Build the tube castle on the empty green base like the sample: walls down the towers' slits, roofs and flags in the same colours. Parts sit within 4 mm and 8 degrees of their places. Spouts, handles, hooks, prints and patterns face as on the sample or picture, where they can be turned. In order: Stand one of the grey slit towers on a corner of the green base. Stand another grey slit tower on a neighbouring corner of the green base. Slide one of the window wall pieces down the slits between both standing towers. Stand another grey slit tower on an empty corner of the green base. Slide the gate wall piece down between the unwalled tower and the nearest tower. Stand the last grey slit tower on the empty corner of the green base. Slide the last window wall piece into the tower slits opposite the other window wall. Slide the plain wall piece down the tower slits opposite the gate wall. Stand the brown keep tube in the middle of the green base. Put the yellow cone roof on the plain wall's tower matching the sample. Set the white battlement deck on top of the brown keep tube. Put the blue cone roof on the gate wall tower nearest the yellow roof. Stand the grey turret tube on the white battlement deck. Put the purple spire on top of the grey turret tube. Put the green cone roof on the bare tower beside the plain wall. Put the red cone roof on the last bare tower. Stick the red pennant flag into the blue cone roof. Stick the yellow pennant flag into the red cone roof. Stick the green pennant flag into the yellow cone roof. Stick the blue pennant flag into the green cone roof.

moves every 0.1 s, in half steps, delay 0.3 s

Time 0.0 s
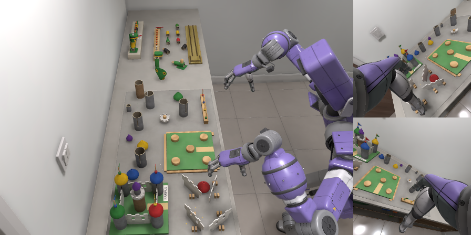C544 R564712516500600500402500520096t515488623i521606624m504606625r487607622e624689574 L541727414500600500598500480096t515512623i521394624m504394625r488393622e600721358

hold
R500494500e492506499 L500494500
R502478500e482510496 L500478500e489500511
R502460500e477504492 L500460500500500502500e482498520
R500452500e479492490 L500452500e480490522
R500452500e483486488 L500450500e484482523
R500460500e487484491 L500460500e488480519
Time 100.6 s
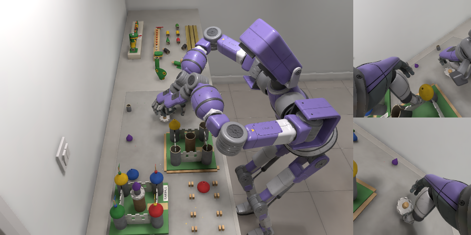C544 R478769538500600500400500499063t515507624i524586626m506586625r490540566e540699600 L489732496501600504600499497064t516493624i524414625m506414625r490460565e543695422

L469466399
L471468403498502500500
L469466401496502500500
L471470405
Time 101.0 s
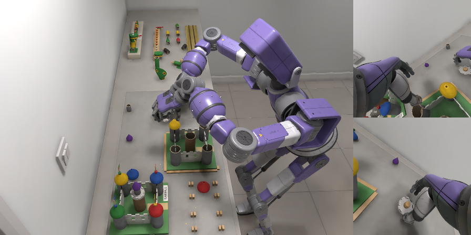C544 R478770538500600500400500499063t515507624i524586626m506586625r490540566e540699600 L483724477500600502600500495064t516493624i524414625m506414625r490460566e549692411

L475484419498502502500
L481502442498502502500
L489512465e509504485
L494514481e507502491
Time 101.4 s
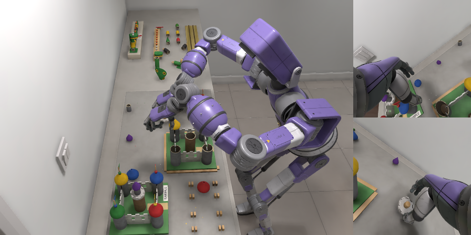C544 R478770538500600500400500499063t515507624i524586626m506586625r490540566e540699600 L477717457501600501600499494064t516493624i524414625m506414625r490460566e554692404

L499510494
L500508498
L500504500
hold
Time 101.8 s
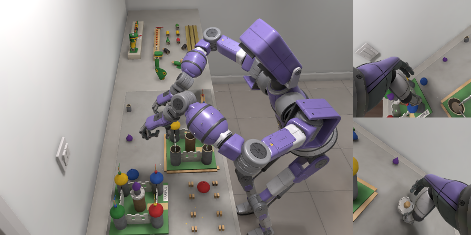C544 R478770538500600500400500499063t515507624i524586626m506586625r490540566e540699601 L475719450500600500600500493064t516493624i524414625m506414625r490460566e555693402

hold
R500512500
R500526502500498500500
R500538502
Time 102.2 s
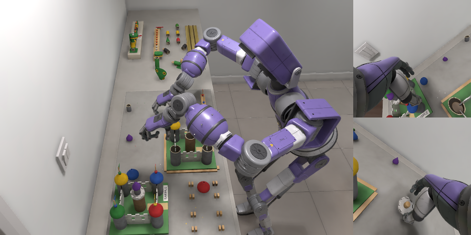C544 R478770538500600500400500499063t515507624i524586626m506586625r490540566e540699601 L475720450500600500600500494064t516493624i524414625m506414625r490460566e555693402

R500542502t500504500i500498500m500497500
R500532500t500506500i500496500m500495500
R500518500t500506500i500495500m500495500
Rt500505500i500495500m500495500
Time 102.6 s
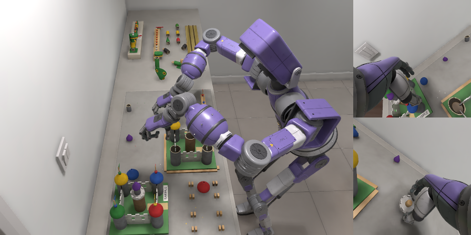C544 R478775538500600500400500499063t515508624i524586626m506586625r490540566e539702600 L475720450500600500600500494064t516493624i524414625m506414625r490460566e555693402

Rt500504500i500495500m500495500
R500500500t500499500i500495500m500495500
Rt500502500i500499500m500499500
Rt500508499i500499499m500499499r500500498
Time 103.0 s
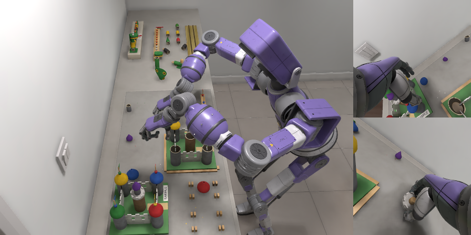C544 R478779538500600500400500498051t515514624i524580626m506580625r490540566e539702599 L475720450500600500600500494064t516493624i524414625m506414625r490460566e555693402

Rt501513499i499498499m500498499r500500497
R500498500t501511499i499496500m500496499r500500497
R502486496i499494500m500494499r500500497
R507472489t500509499r500500497e500482500
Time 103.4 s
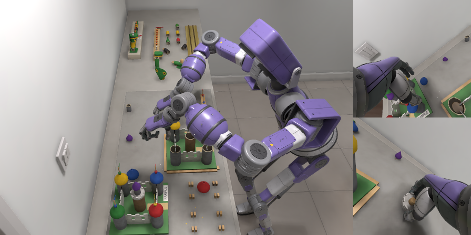C544 R478779538500600500400500498050t515514624i524579625m506579625r490540565e539702599 L475720450500600500600500494064t516493624i524414625m506414625r490460566e555693402

R514452477500504500500r500500497
R521434464500506498500r500501497
R526420454500508498500
R531418449500508500500t500510499r500501498
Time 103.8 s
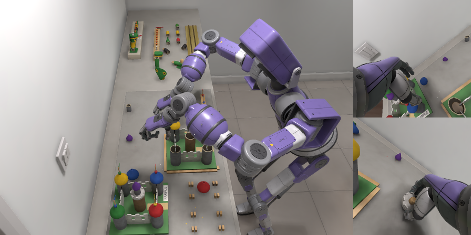C544 R479775537500600500400500499049t515515624i523579626m506579625r490540561e539700599 L475720450500600500600500494064t516493624i524414625m506414625r490460566e555693402

R533412443500508500500
R533414443500508500500r500501498e479450462
R531416445500510500500e480442456
R533418443500510500500e479446448
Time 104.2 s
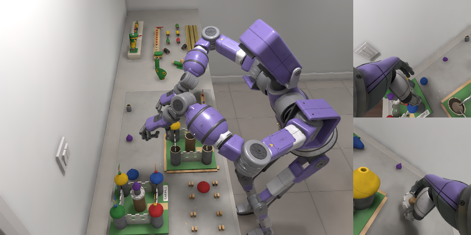C544 R484759527500600500400500504049t515515624i523579626m506579625r490541558e536693595 L475720450500600500600500494064t516493624i524414625m506414625r490460566e555693402

R538432433500510498500e475450441
R543452428500510498500
R546478420502512500500
R548500416500514500500
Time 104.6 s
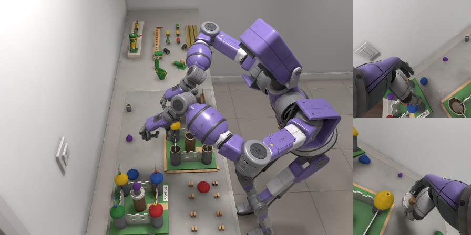C544 R491741515499600500401499512049t515515624i523579626m506579625r490542556e532682585 L475720450500600500600500494064t516493624i524414625m506414625r490460566e555693402

R550520414500514500500
R550532416500514498500e472490391
R543540430500512498500e477504403
R531544447500508500500e483512428
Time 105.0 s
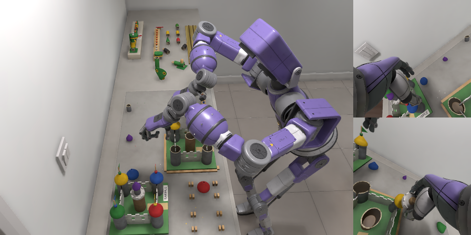C544 R501738499500600500402500520049t515515624i523579626m506579625r490542556e524676566 L475720450500600500600500494064t516493624i524414625m506414625r490460566e555693402

R519538470
R509528485500502500500
R503516494
R500508498
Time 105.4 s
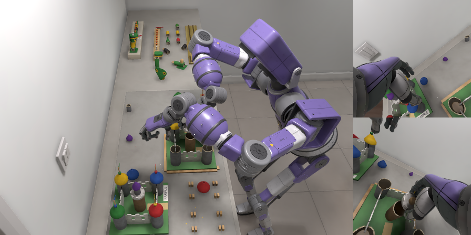C544 R509746485500600501404500528049t515515624i523579626m506579625r490542556e521678549 L475720450500600500600500494064t516493624i524414625m506414625r490460566e555693402

hold
hold
hold
R500500500498498502500t501514498i500493499m500493498r500501500
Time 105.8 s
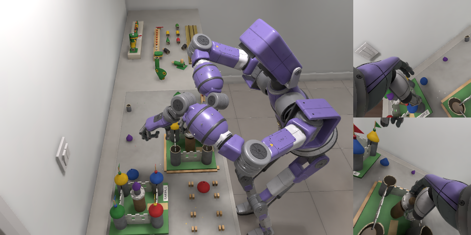C544 R509749484500600501404500528049t515515624i523579626m506579625r490542556e520679548 L475720450500600500600500494064t516493624i524414625m506414625r490460566e555693402

R500502500t501515498i500492499
R500508500498498502500m500492499
R500514500m500493499
R500520500500498500500
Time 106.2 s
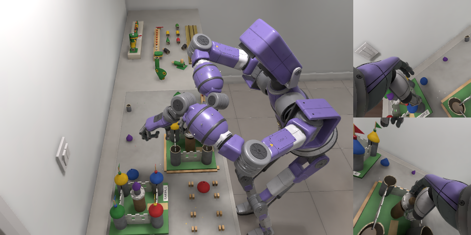C544 R509749484499600500404499527048t515515624i524579625m506578625r490543556e520679548 L475720450500600500600500494064t516493624i524414625m506414625r490460566e555693402

R500520500
R500518500
R500514500
R502512502
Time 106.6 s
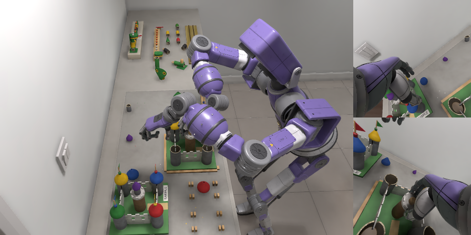C544 R509753484499600499404499526048t515515624i524579625m506578625r490543556e519681548 L475720450500600500600500494064t516493624i524414625m506414625r490460566e555693402

hold
hold
R500510500
hold
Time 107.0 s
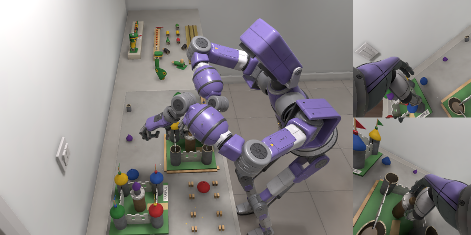C544 R509754484499600499404499526048t515515624i524578625m506578625r490543556e519682548 L475720450500600500600500494064t516493624i524414625m506414625r490460566e555693402

hold
Rt501508500i499496500m500496500
R500508502t501500500i500500501m500499500
R500506502t500499500i500501500m500501500
R500504500t500499500i500502500m500502500 L498500500
Rt500499500m500502500 L492504499500496500500
R500496500t500498500i500503500m500503500 L486512499500492500500
R500486500t500494500i500505500m500506500r500498504 L472532499500486500500
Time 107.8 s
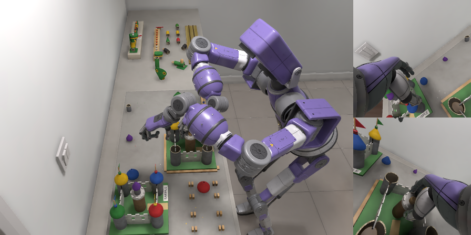C544 R509754484499600499404499526051t515513624i524580626m506579625r490543556e519682548 L475720450500600500600500494064t516493624i524414625m506414625r490460566e555693402

R500474500t500504500i500497500m500497500r500497510 L458552500500478500500
R500456502t500508500i500489500m500490500 L444572499500472500500
R493442505t500512500i500488500m500489500 L438584496500468500500
R478444518500498500500t500505500i499499500m500498500r500500501 L436588496500466500500
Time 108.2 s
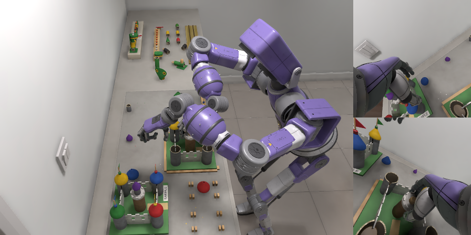C544 R510752484499600499404499526059t515510624i524584626m506584625r490542559e519681548 L471724450500600500600500501064t516493624i524414625m506414625r490460566e552695405

R458452536500496500500t500499500i500498500m500499500 L436592496500466502500e464532563
R438470556500494500500t500499500 L436592498498466502500
R423482569500494500500t500505499i500494499m500496499 L436592498498466502500
R417496575500494498500t500502500i500499500m500498500 L448584499500472502500
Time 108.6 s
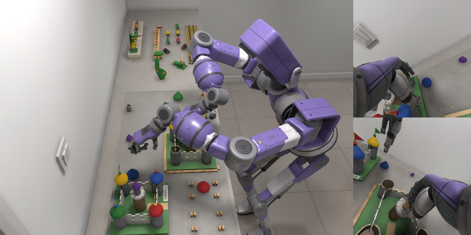C544 R507742487499600499403499526040t515520624i524575626m506575625r490540566e522676555 L459741449501600500597499523064t516493624i524414625m506414625r490460566e545702417

R412502578500492500500t500503500i500499500 L460576498500480502500
R414510576500492500500t500507499i499497499m500497499r500500498e522524570 L476556498500488502500
R414518576500494500500t500501500i500501500m501500500r500500501e521522558 L488540499
R415524574500494502500m500501500r500500501 L496522500500496502500
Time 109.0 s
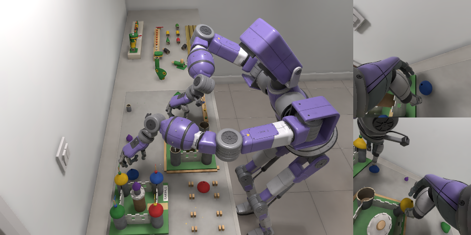C544 R491739501500600499402500521035t515521624i524571626m506572625r490540566e526680573 L447759449501600500590499544064t516493624i524414625m506414625r490460566e539710434

R417530575500492502500 L498508500
R416536577502492500500 L498502500
R417536573500494500500t500499500
R415534572500494502500
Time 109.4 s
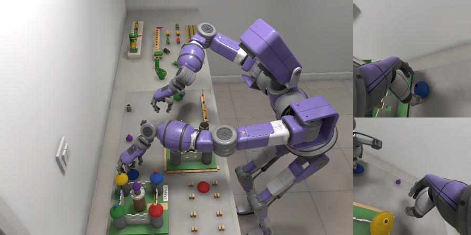C544 R473743517500600499401500516033t515523624i524571626m506572625r490540566e529685583 L445766449500600500588500548064t516493624i524414625m506414625r490460566e539713438

R417534575500494502500
R417536575500492502500
R417536575500492500500
R415534572500494500500e484522480
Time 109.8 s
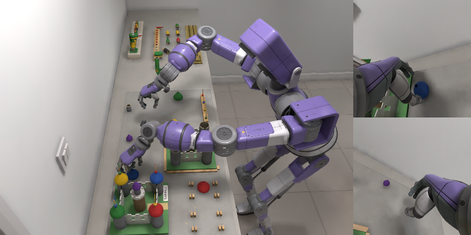C544 R456750532500600500401500511034t515522624i524572626m506572625r490540566e530692587 L444766449500600500588500548064t516493624i524414625m506414625r490460566e539713438

R419534569500494502500
R426538561500494502500
R441544551
R461540528500498502500
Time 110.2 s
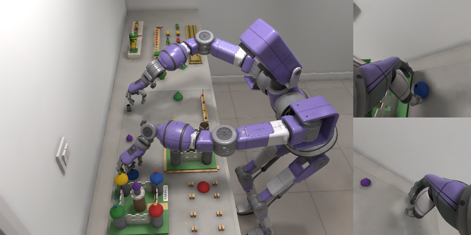C544 R439757548501600500400501506035t515522624i524572626m506572625r490540566e527697584 L444767449500600500588500548064t516493624i524414625m506414625r490460566e539713438

R479532512500498502500
R492518503
R498508500
hold
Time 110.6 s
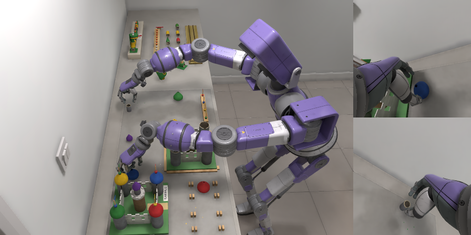C544 R428765558500600500400500503035t515522624i524572626m506572625r490540566e523704578 L444766449500600500588500548064t516493624i524414625m506414625r490460566e539713438

hold
hold
L500510500
L500520502
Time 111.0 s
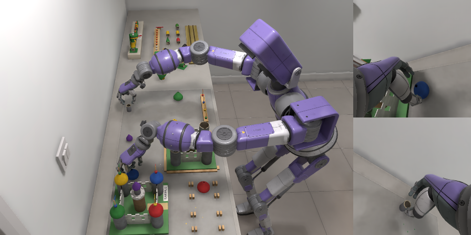C544 R428767558500600500400500503035t515522624i524572626m506572625r490540566e523705578 L444766449500600500588500548064t516493624i524414625m506414625r490460566e539713438

L502536502
L502544502
L500546500
L500540500t499497500i500503500m500503500
